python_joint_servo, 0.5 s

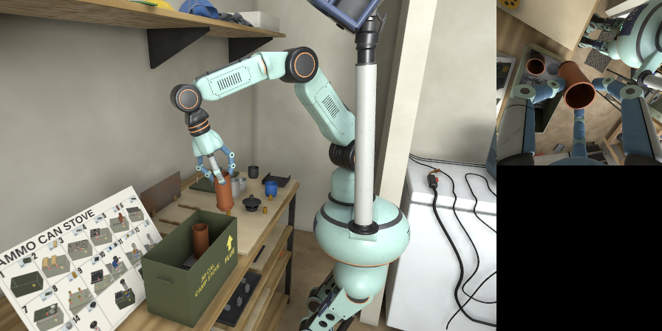R joints -45 28 77 -1 92 -135, 330 334 315, -29 -21 -93, -96 3 29, 45, tips 0 -32 146, 27 15 146, -26 15 146. Torso joints 303. Base. Camera -66 1107 659, 35 -87 -34, -93 -37 0
arm.servo_j([-0.777, 0.486, 1.348, -0.017, 1.597, -2.357])
arm.gripper.move(0.045)
arm.move_thumb(0.000, -0.032, 0.146)
arm.move_index(0.027, 0.015, 0.146)
arm.move_middle(-0.026, 0.015, 0.146)
torso.move(0.303)
base.move(0.000, 0.000, 0.000)

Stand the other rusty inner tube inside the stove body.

arm.servo_j([-0.862, 0.628, 1.161, -0.051, 1.660, -2.425])
arm.gripper.move(0.031)
arm.move_thumb(0.000, -0.020, 0.142)
arm.move_index(0.010, 0.007, 0.139)
arm.move_middle(-0.009, 0.006, 0.139)
